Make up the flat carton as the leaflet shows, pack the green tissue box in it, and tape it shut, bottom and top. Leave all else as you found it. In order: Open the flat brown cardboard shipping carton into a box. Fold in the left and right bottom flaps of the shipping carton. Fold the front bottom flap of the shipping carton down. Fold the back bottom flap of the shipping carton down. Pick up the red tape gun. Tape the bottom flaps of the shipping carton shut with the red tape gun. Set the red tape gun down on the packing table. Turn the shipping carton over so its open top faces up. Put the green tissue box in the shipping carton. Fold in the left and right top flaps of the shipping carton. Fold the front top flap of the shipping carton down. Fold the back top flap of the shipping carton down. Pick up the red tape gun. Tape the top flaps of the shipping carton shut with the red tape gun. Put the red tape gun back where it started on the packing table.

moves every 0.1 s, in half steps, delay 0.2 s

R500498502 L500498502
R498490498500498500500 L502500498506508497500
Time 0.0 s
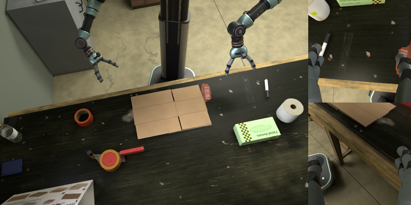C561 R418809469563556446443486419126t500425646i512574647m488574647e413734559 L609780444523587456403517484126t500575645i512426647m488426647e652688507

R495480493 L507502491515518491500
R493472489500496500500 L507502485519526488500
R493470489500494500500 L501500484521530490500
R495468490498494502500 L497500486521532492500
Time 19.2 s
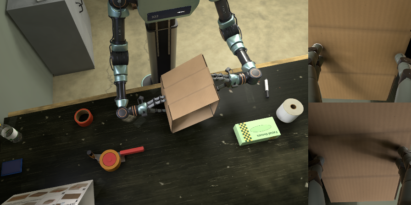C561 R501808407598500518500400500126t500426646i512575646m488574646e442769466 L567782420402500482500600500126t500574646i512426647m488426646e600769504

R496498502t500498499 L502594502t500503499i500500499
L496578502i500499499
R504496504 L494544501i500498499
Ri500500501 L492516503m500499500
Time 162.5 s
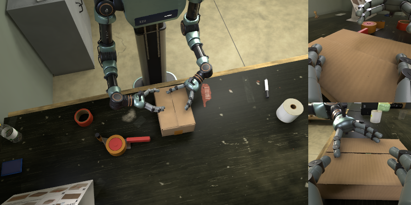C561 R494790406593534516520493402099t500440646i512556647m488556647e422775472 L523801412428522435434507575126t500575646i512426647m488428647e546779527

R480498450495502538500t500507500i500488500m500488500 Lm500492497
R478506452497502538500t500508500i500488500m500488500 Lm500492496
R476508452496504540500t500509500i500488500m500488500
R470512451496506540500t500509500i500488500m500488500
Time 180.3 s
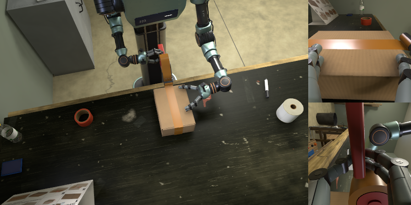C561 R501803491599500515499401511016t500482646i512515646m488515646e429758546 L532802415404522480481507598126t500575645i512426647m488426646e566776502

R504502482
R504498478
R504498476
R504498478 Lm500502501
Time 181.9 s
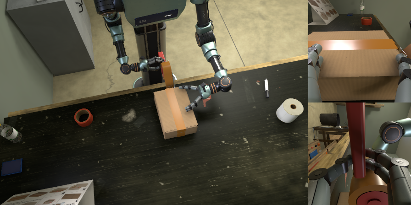C561 R502813486599501516499401511016t500482646i512515646m488515646e430764538 L532802414405522480481507598126t500576645i512426647m488425646e566775501

R480472540
R459454528
R435440512 Lt500505498
R416434498 Lt500504498
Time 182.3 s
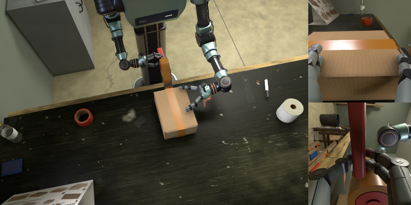C561 R498808493599501515500401511016t500482646i512515646m488515646e425758545 L532802414405522480481507598126t500576645i512426647m488426647e566775501

R428446496
R464472497
hold
hold
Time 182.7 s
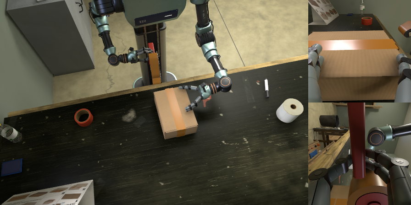C561 R484798493599501516500401511016t500482646i512515646m488515646e406751545 L532802414405522480481507598126t500576645i512426647m488426647e567775501

hold
Ri500480491m500479491 Lt500503499
hold
hold
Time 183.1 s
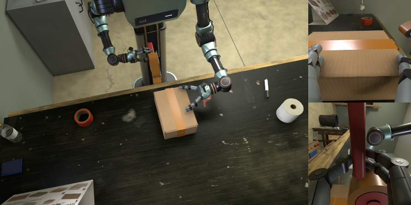C561 R484798493599501515499401511016t500482646i512515646m488515646e406751545 L532802415405522480481507598126t500576645i512426647m488426647e566775501

hold
R496486459501488490500 L501506508
R492474415504476482500 L501500508500502496500
R486468392504472482500 L499496506t500503498
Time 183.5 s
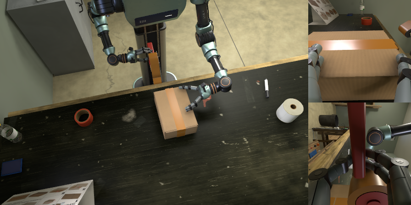C561 R484797490598498518496401510016t500482646i512515646m488515646e406754542 L532801415405522480481507598126t500576646i512426647m488426647e566775502

R483468394503472486500 L500490502
R481468398505474490500 L502486504t500500499m500502501
R477466398505476494500 L502484504500500500500t500498501m500499500
R473468403504478500500 L502484504t500497502m500495499
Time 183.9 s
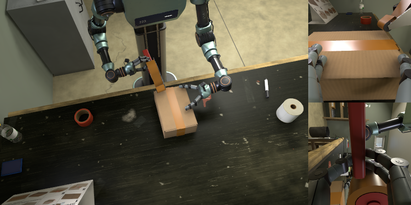C561 R480790468592487537485401503016t500482646i512515646m488515646e406769517 L532800415405524481482507598126t500578644i512426647m488432649e567776503

R471468403506482505500 L501484506500498498500m500495498
R469468399507486509500 L501484506502496498500
R469470403509490511500 L501486506502496498500
R469472403511496513500 L501484508502496498500
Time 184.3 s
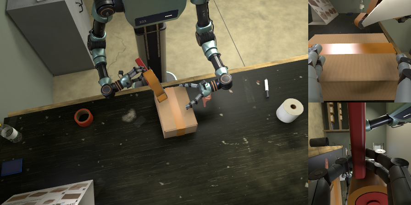C561 R474784447586487549488401495016t500482646i512515646m488514646e405773493 L533797416405525479480506598126t500576646i512426647m488427647e567776504

R467474403513500515500 L501484508500496498500
R464474404514504519500 L501484508500496498500
R462476406514508521500 L501484506502496498500
R460478408516512522500 L503486508502494496500
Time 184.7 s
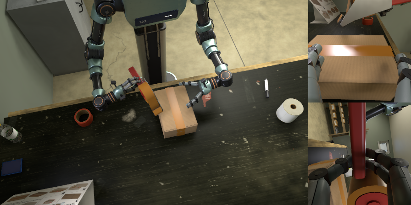C561 R466779425587492549500401484016t500482646i512515646m488514646e404770475 L533794417406527477478505597126t500575646i512426647m488426647e567776507

R460480412518514522500 L503488510502492496500
R459484420520518522500 L503488512502492496500
R458486428520520520500 L503488512504494496500
R456488432522520520500 L503488510505494494500
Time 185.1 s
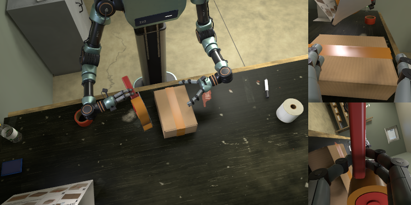C561 R457776406592501540514406469016t500482646i512515646m488515646e401764462 L533792418409530473473504596126t500575646i512426647m488426647e568777511

R455488438522520520500 L503488510503492494500
R451490441522522520500 L503488510502492496500
R451490447520522518500 L503490512502492496500
R450492453520522518500 L503490512502492496500
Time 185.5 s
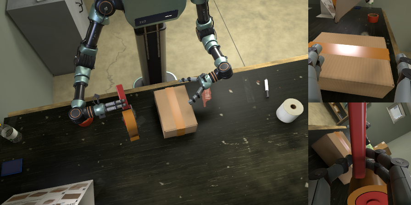C561 R447774391596509527522416450016t500482646i512515646m488515646e397758455 L534790420411534469468502595126t500575646i512426647m488426647e569777515

R450492457522522518500 L505490512504492496500
R447492461522524518500 L505490510505492494500
R447490463523524516500 L505492510505492494500
R443490467523524516500 L503492512503492494500
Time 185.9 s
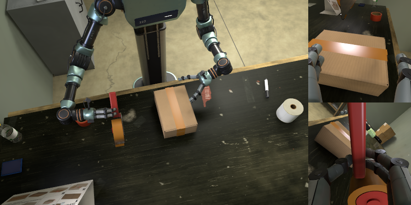C561 R436774381597518514522430432016t500482646i512515646m488515646e392752451 L535788421415538465462501593126t500575646i512426647m488426647e569777519

R444492471523524514500 L503490512503492494500
R442492475523524514500 L505490512502492496500
R442490475523524514500 L505490510504492496500
R440488478523524514500 L505492512505492494500
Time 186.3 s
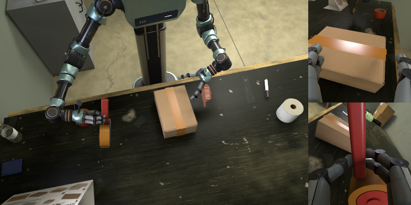C561 R424773374596527501516446417016t500482646i512515646m488515646e387747450 L535787423419543461457501590126t500575646i512426647m488426647e570777523

R440490480523526512500 L505492512503492494500
R437490484523526512500 L505492512503492494500
R437488486523526512500t500529484m500479490 L505490512504492496500
R439488488523526512500 L505490512504490496500
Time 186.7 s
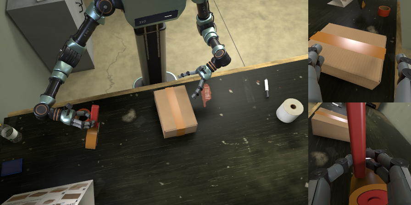C561 R410772369593536490504463407016t500483645i512515646m488515647e383742450 L536785425423547457452500587126t500575646i512426647m488426647e570777527

R439488490521528512500 L505490510503492494500
R436488492521528510500 L505492510503492494500
R434488494521528510500 L503492512505492494500
R434488496521528510500 L503492512504492496500
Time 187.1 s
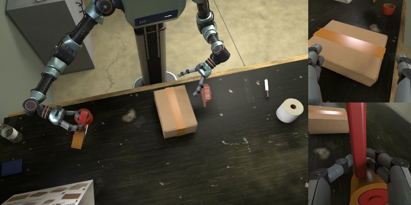C561 R396771366586546479487480403016t500484645i512516647m488516647e378736451 L537784427428551454446499584126t500575646i512426647m488426647e571776530

R434488498521530510500 L505490510502492496500
R434486500521530510500t500527486i500478491m500476489 L505490510503492494500
R438486500519528510500 L505490512505492494500
R460488500511518507500
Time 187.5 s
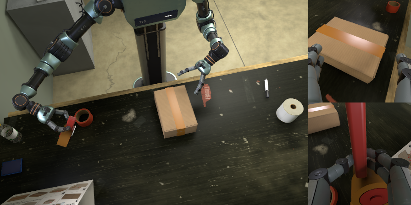C561 R382770365578555470468495406016t500484645i512516647m488517647e374731453 L537782428432555451441499581126t500575646i512426647m488426647e570776532

hold
hold
R504496504500500502500
hold
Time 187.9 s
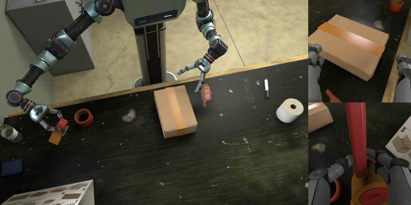C561 R376769364574559467460499408016t500484645i512516647m488517647e373729453 L538782429434557451439499580126t500575646i512426647m488426647e570776532

hold
R502494504500500502500
hold
hold
